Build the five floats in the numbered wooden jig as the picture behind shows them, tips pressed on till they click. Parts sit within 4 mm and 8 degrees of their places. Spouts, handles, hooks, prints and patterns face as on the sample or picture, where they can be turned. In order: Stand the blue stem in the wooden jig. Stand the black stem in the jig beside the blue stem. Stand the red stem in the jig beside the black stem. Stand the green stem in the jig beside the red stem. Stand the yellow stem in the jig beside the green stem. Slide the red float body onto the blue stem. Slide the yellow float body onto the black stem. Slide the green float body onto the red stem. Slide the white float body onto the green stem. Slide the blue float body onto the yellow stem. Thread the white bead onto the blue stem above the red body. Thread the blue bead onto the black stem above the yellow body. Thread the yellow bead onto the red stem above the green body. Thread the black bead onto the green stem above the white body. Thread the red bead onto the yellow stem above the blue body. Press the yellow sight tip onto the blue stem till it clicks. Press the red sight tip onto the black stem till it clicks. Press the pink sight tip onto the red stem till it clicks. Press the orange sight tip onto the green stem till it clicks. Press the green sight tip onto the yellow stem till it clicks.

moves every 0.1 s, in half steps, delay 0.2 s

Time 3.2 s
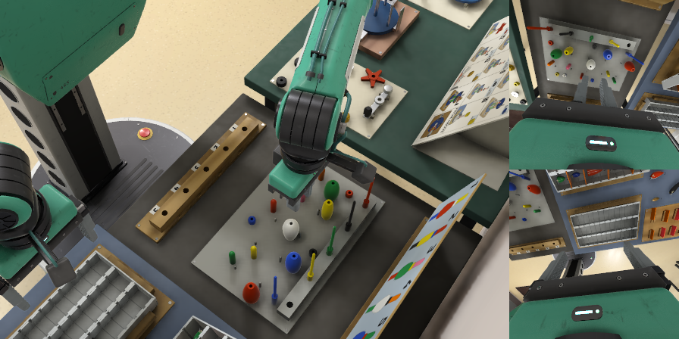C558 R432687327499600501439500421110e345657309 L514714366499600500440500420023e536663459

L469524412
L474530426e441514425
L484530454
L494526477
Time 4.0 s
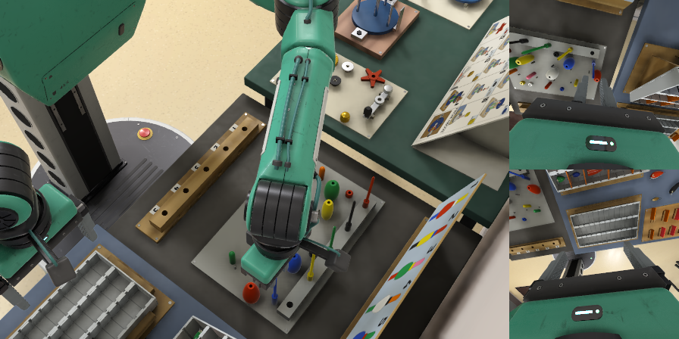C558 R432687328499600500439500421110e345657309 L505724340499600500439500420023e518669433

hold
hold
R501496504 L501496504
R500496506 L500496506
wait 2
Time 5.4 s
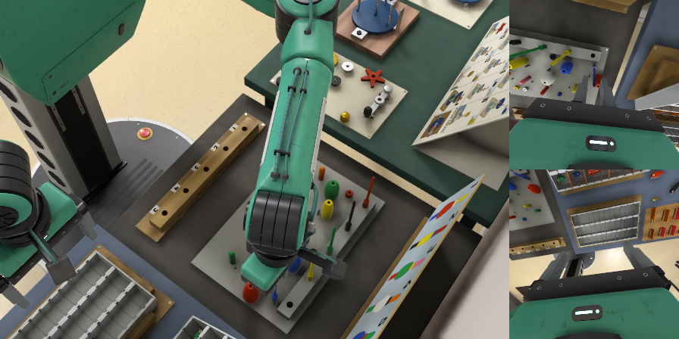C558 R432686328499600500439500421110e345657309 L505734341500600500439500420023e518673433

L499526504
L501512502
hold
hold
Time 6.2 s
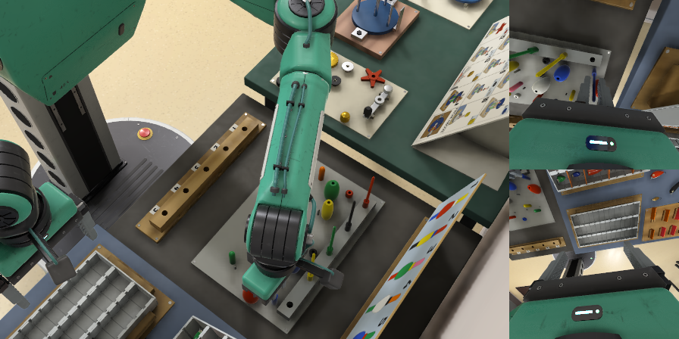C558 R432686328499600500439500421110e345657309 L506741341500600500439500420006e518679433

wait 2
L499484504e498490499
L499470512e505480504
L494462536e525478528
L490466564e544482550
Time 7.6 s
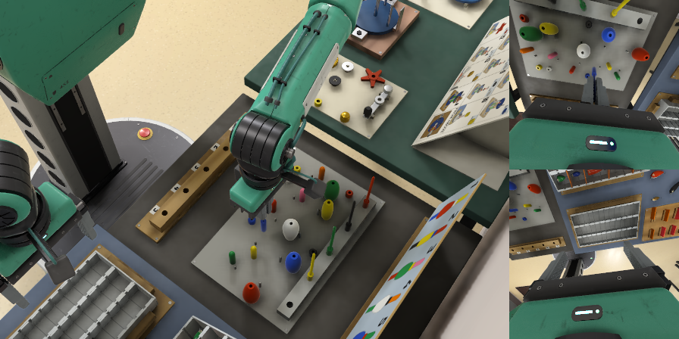C558 R432686328499600501439500421110e345657309 L500732375501600500439500420004e537671461

L481492609
L481492611
L482494613
L483492610
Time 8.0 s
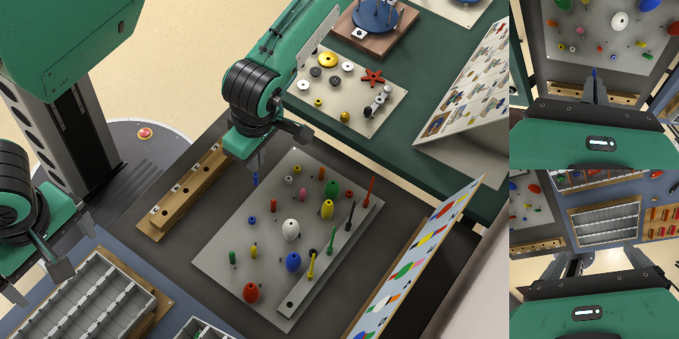C558 R432686328499600500439500421110e345656309 L497730398501600500440500420004e544670479

L483492603
L484492591
L488494569e503492561
L493496546
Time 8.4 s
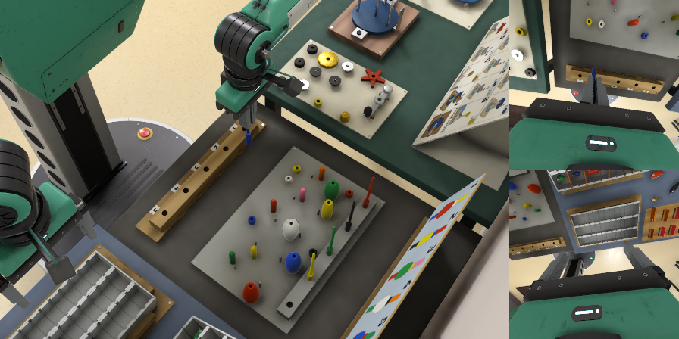C558 R432686328499600501439500421110e345656309 L493729421500600500439500420004e547670497

L496498522500500500500
hold
hold
hold
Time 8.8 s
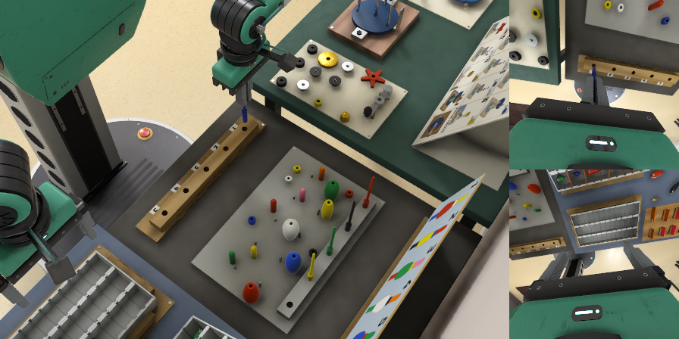C558 R432686328499600501439500421110e345657309 L492728432500600500439500420004e547669506

hold
hold
L500500500
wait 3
L497510503
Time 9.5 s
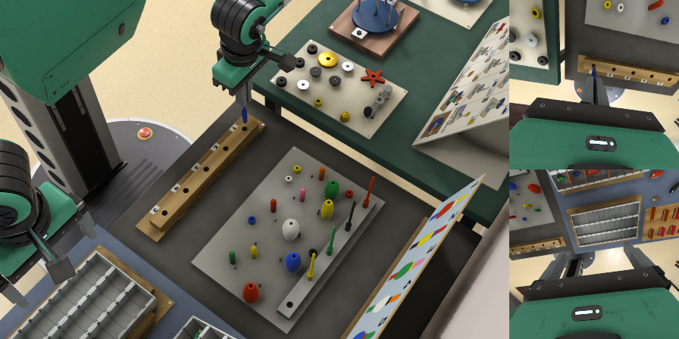C558 R432686328499600500439500421110e345657309 L492729431500600500439500420004e547669506

L496522505
L496528505
L499530504
L499526502
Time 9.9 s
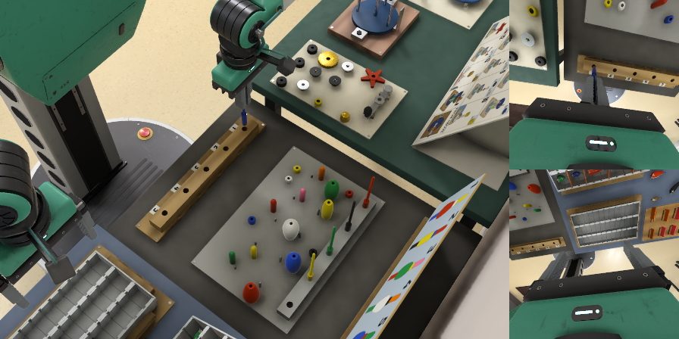C558 R432686328499600500439500421110e345657309 L491732432500600500439500420004e547670506

L499518502
L499510502
hold
hold
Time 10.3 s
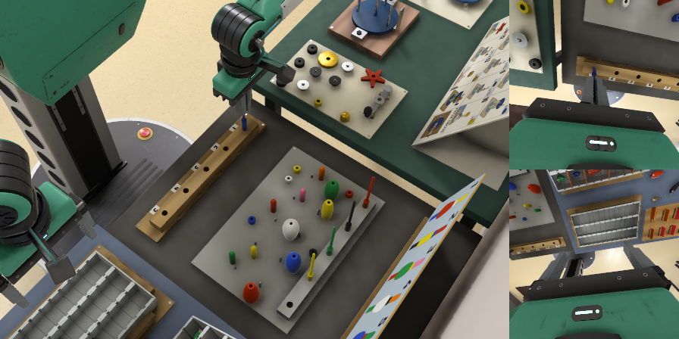C558 R432686328499600500439500421110e345657309 L491737432500600500439500420004e547674506

hold
L499504502
L499512502
L499516502
L499516502500500500516
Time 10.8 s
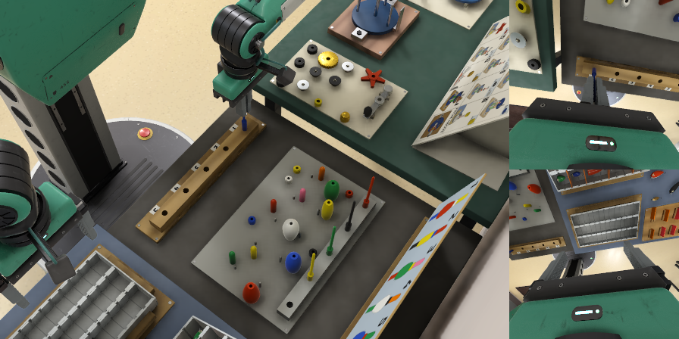C558 R432686328499600500439500421110e345657309 L491738432500600500439500420004e547674506

L498512501
hold
L499500502
hold
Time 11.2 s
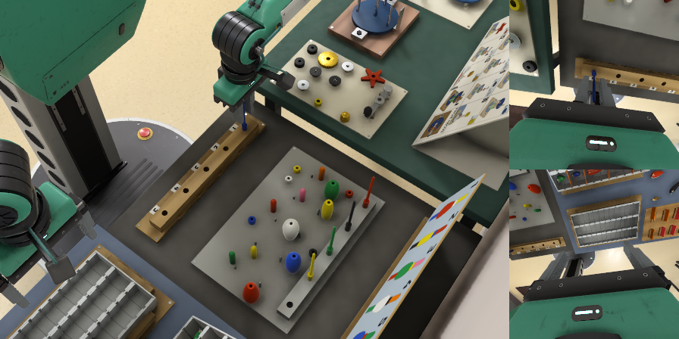C558 R432686328499600500439500421110e345657309 L491741432500600500439500420020e547676505

hold
hold
hold
hold
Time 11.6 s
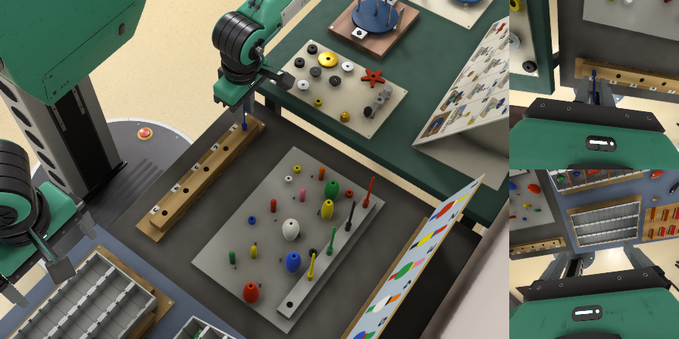C558 R432686328499600500439500421110e345657309 L491742432500600500439500420020e547676505

hold
L499480502
L499458502
Re502500499 L499436502e499460502
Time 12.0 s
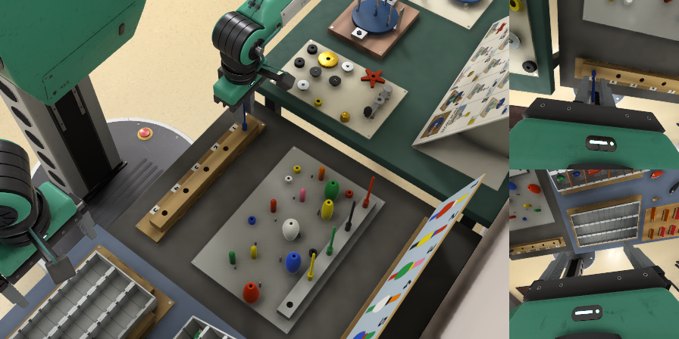C558 R432686328499600500439500421110e345657309 L491741432500600500439500420020e547676505

L499424502e498452499
L503430497
L512446487
L533466464
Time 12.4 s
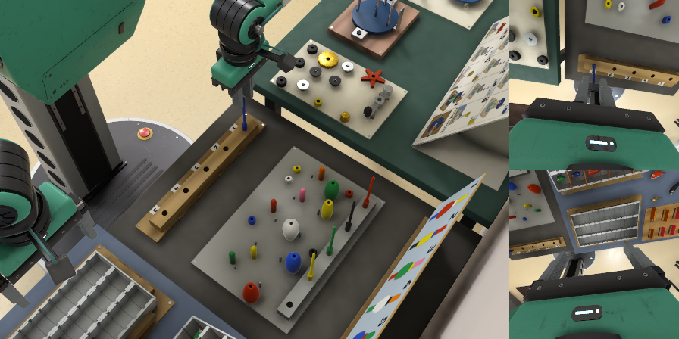C558 R432686328499600500439500421110e345657309 L491727432500600500439500420020e547669506

L552480442500500500503
L565492427
L571500420
L574504417e497504451
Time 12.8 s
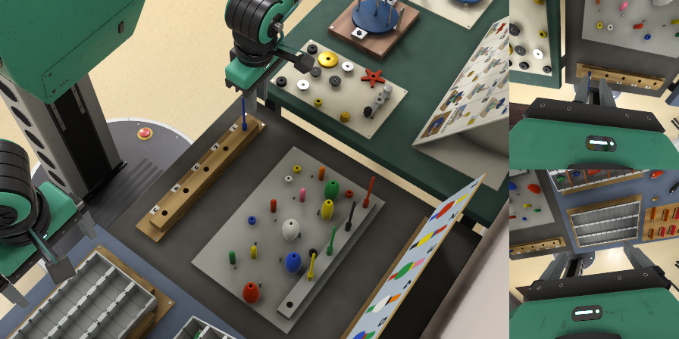C558 R432686328499600500439500421110e345656309 L500721422500600500440500420023e547665503

L574506415e495502444
L574506415e494504442
L574506417e492508440
L574508415e489506437
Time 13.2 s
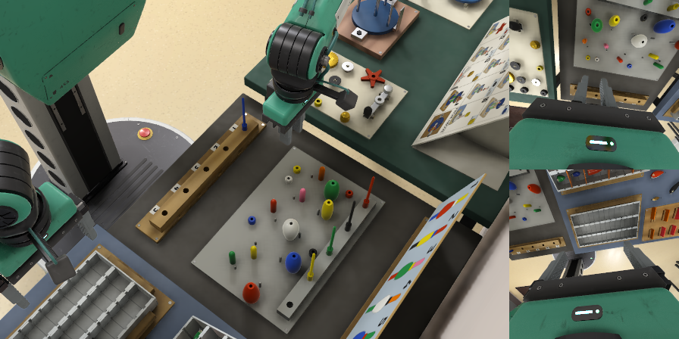C558 R432686328499600500439500421110e345657309 L515722404500600500440500420023e546666493

Re502496501 L574508417
L568506424
L564502429
L546504449
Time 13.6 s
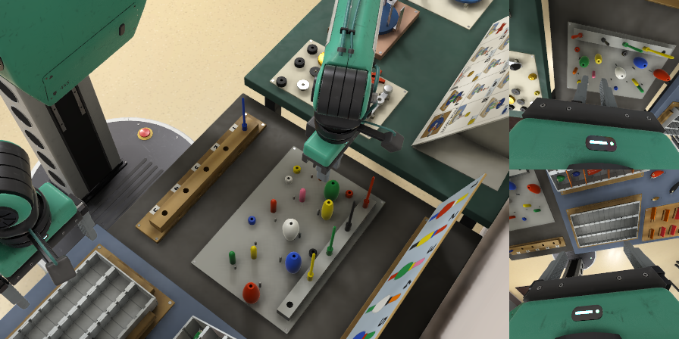C558 R432686328499600500439500421110e345657309 L531723385500600500440500420023e544666480

L530502469
L514500487
L505500497
hold
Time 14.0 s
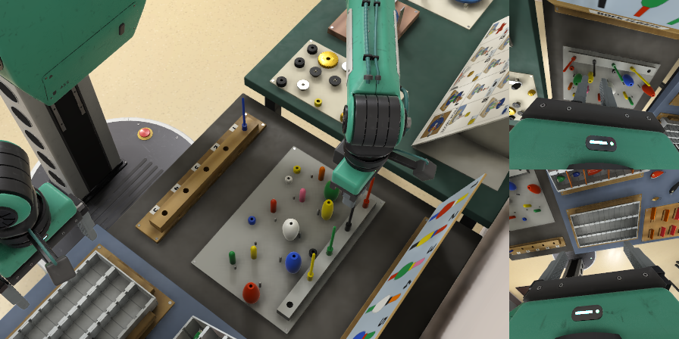C558 R432686328499600501439500421110e345656309 L540724375500600500440500420023e541668469

L499500502500500500500
hold
L499500504
L499508504
L501522504
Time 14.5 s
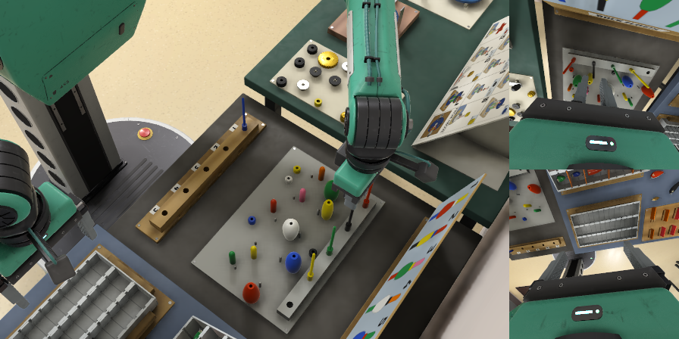C558 R432686328499600500439500421110e345656309 L540724375500600500440500420023e540668468

L501540502
L499554502
L498554501
L499550504e498522493
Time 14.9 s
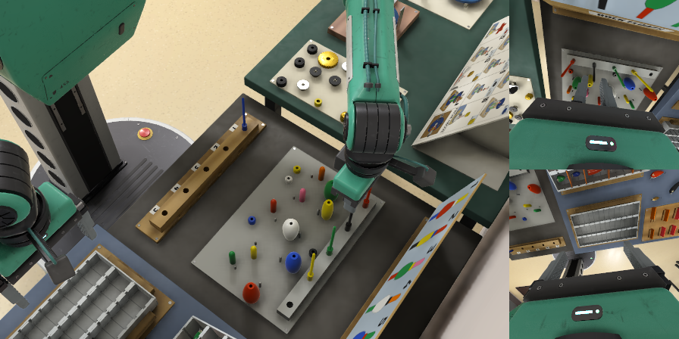C558 R432686328499600500439500421110e345656309 L540729375500600500440500420023e540671468

L499538502
L499526502
L499512502
L501502504
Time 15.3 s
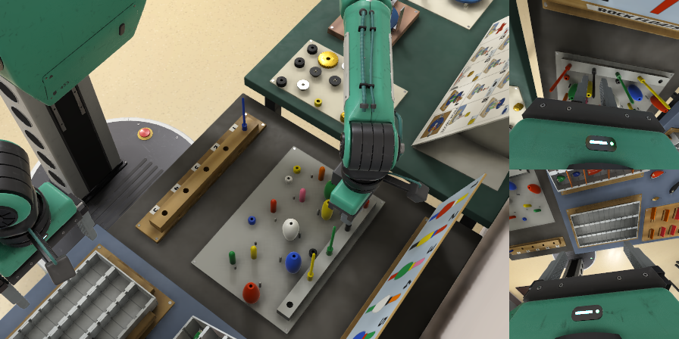C558 R432686328499600500439500421110e345656309 L540740375500600500440500420023e540676468

hold
L499498504500500500477
L499500502
hold
